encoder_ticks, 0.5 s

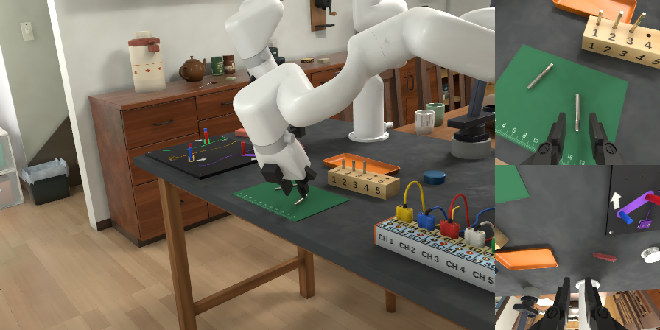R joints 40 2 -39 124 4 80 4, 404 -306 166, -44 4 -90, -8 -100 -1, 20. L joints 23 68 7 43 19 91 -131, 579 -32 52, -49 -23 -84, -43 90 1, 32. Camera 1207 841 454, -48 -82 -31, -85 53 -8
2507,2072,1605,3463,2099,2956,2092,20,2305,2819,2128,2532,2264,3087,559,32

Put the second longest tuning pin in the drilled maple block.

2507,2072,1605,3463,2099,2957,2092,20,2303,2825,2130,2529,2265,3083,553,20
